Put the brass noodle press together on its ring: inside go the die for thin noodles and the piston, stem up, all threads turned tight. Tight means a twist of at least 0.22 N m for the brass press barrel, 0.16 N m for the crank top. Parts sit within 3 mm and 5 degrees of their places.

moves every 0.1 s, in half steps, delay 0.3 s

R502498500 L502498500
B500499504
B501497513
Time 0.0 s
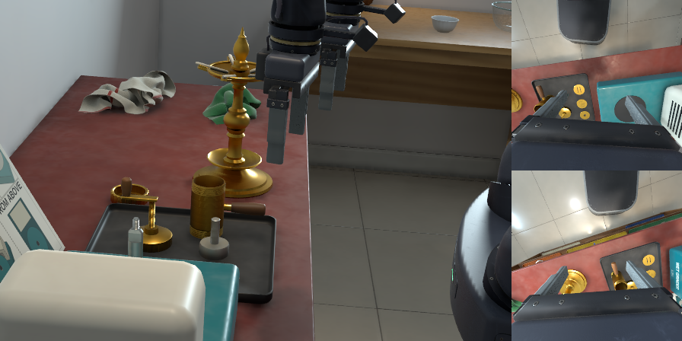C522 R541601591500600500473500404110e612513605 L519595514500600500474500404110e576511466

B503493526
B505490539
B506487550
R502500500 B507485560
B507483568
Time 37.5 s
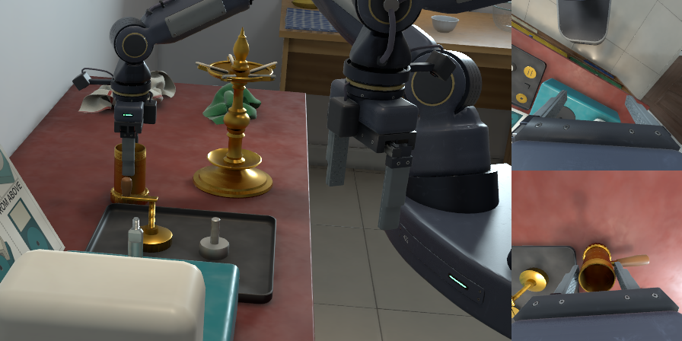C522 R455646612500600500494500600065e523553632 L538595471500600500539500408110e613512469

hold
R503502499500502500460
R503502499497502501460
R503502499497500501460
hold
hold
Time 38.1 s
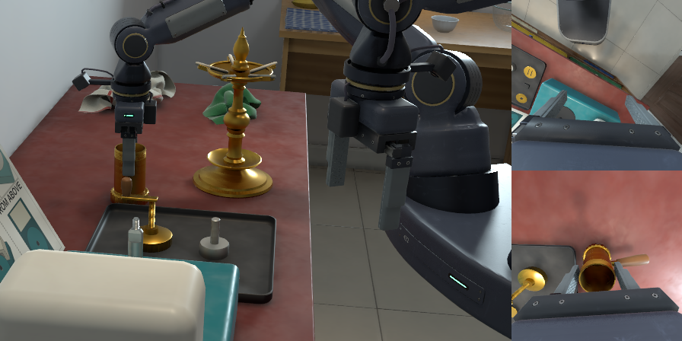C522 R455646611500600501493499600065e523553631 L538595471500600500539500408110e613512469

R504502498498502499490
R504504498500508500490
R504508498500522500490
R503510499500548500500
R503510499500580500500
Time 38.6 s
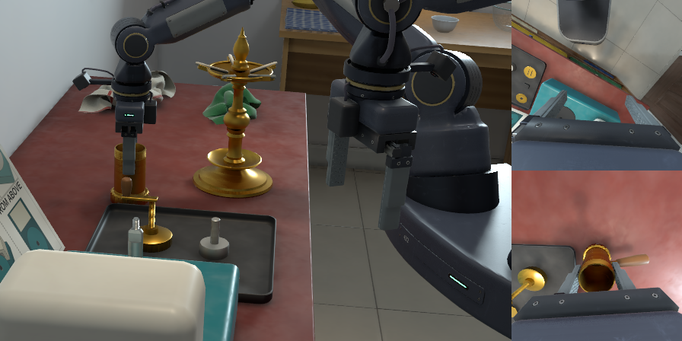C522 R455646612499600500492500600057e523553632 L538595471500600500539500408110e613512469

R503510499500604500500e495496487
R504510498500610500500
R504510498498614499500
R504510498498612499500
R504510498498614499500
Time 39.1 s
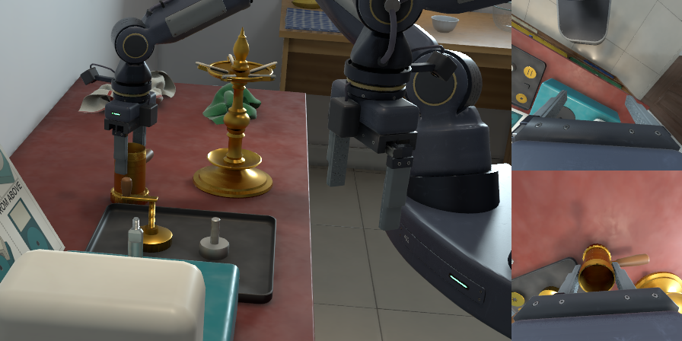C522 R455646612499600500542500591057e523552630 L538595471500600500539500408110e613512469

R504510498500614500500
R504510498500612500500
R504510498500614500500
R504512498499612502500
R504512498499612502500
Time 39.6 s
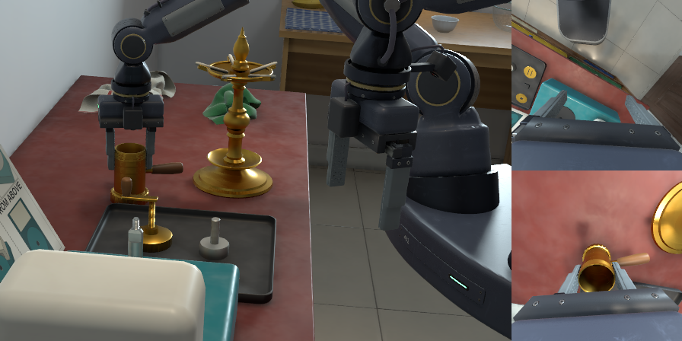C522 R455646612500600500599500514057e522548624 L538595471500600500539500408110e613512469

R504512498500614500500
R504514498500612500500e494498481
R504514498500614500500
R504516498500614500500
R504516498500614500500
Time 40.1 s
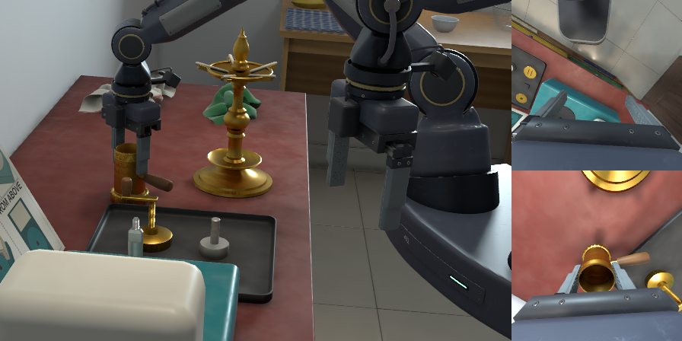C522 R455646612500600500565500424057e521545618 L538595471500600500539500408110e613512469

R504516498500610500500
R504518498500612500500
R504518498500614500500
R504520498500614500500
R504520498500612500500
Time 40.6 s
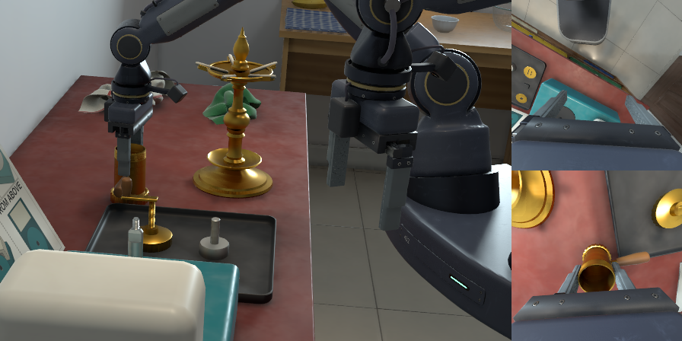C522 R455647612500600500472500404057e520544612 L538595470500600500539500408110e612512469

R504522498500612500500
R504522498500612500500
R504522498500612500500
R504524498500612500500e487510474
R504524498500612500500
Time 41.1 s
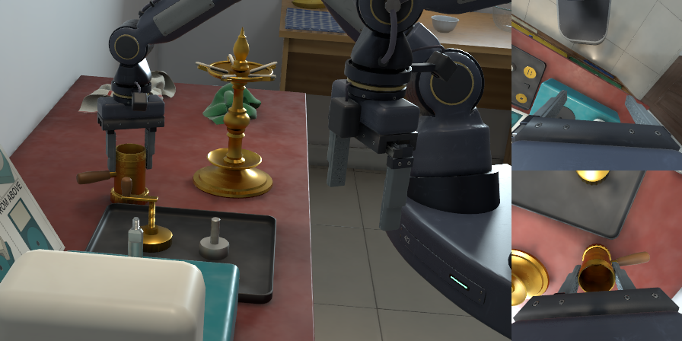C522 R455647612500600500404500472057e518542604 L538595470500600500539500408110e612512469

R504526498500612500500
R503526499500604500500
R503526499500582500500
R503526499500562500500
R504526498500542500500
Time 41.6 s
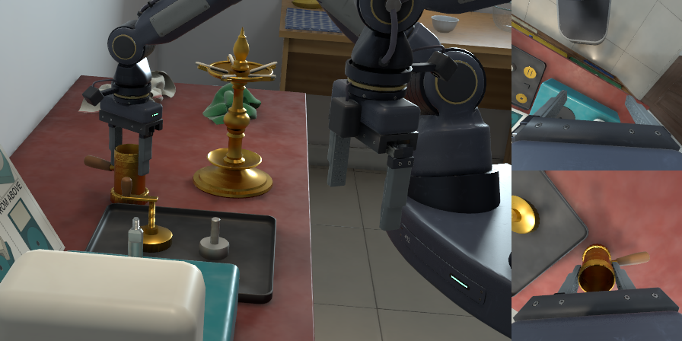C522 R455647612500600500425500566057e517542597 L539595470500600500539500408110e612512469

R504526498500532500500
R504526498500526500500
R504526498500526500500
R504526498500526500500
R504526498500526500500
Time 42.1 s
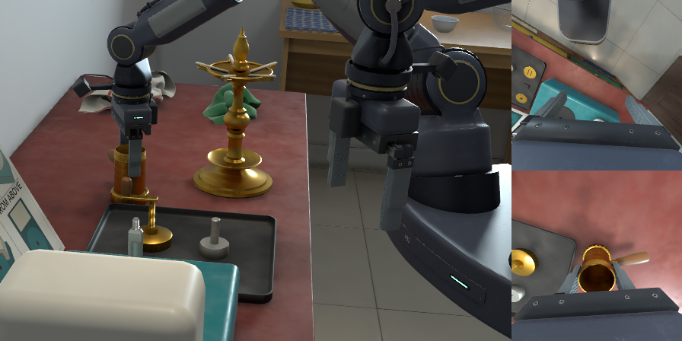C522 R455647612500600500466500594056e516543592 L539595470500600500539500408110e612512469

R504526498500526500500
R504526498500526500500
R504524498500526500500
R504524498500526500500
R506524499498528499500
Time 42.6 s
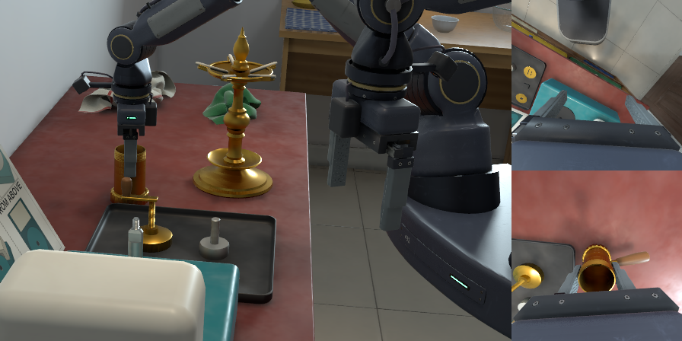C522 R455647612499600500487500599056e515543590 L539595470500600500539500408110e612512469

R506526499499526497500
R502500501500494500500
hold
R501500503
hold
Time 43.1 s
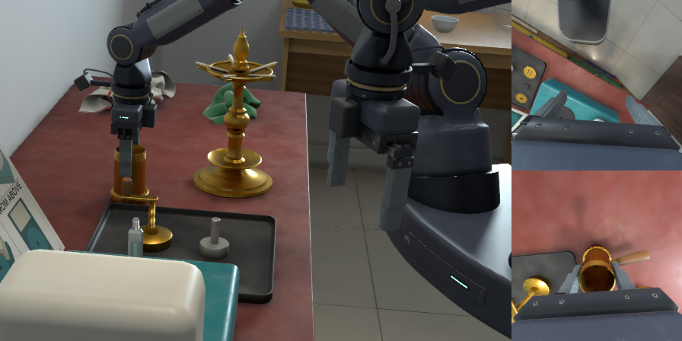C522 R455647612499600500507500600056e515544589 L539595470500600500539500408110e612512469

hold
R502500501500502500510
R502500501500502500509
hold
hold
hold
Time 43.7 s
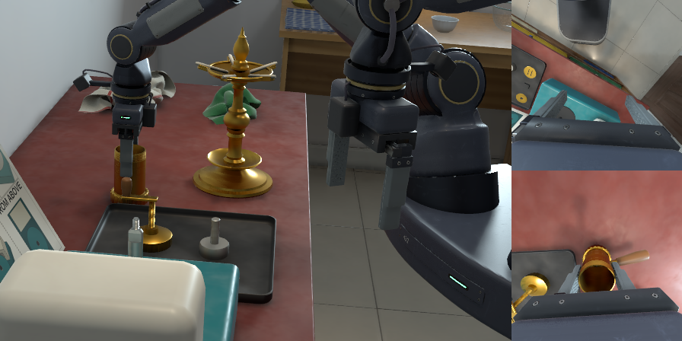C522 R455647612499600500501500600056e516543589 L538595471500600500539500408110e613512469

hold
R502492501
R502468501
R506442499499496497500
R516424484499482497500
R530426467500462500500
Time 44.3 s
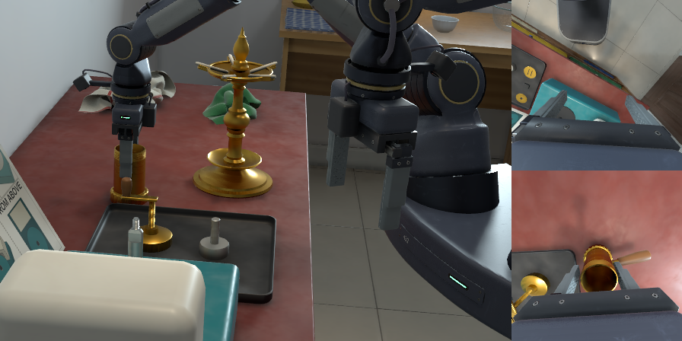C522 R455647611499600500501500600065e516543589 L538595471500600500539500408110e613512469

R550446442500434500500
R565472426500416500500
R571486418500406500500
R571490418500404500500
R572492416500402500500
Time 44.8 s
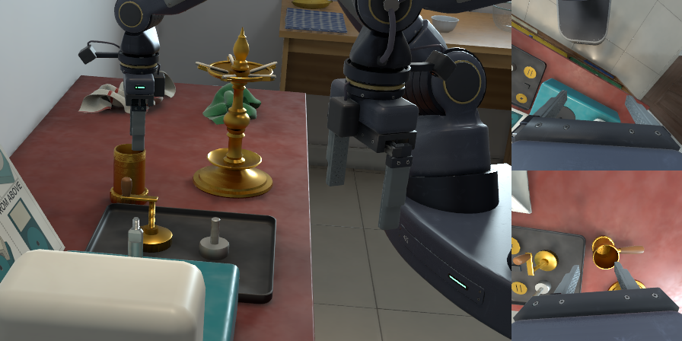C522 R460631605500600500474500597065e525531588 L538595471500600500539500408110e613512469

R572492416500404500500
R572494416501404498500
R571496418501404498500
R569496421498408499500
R563496429498416499500
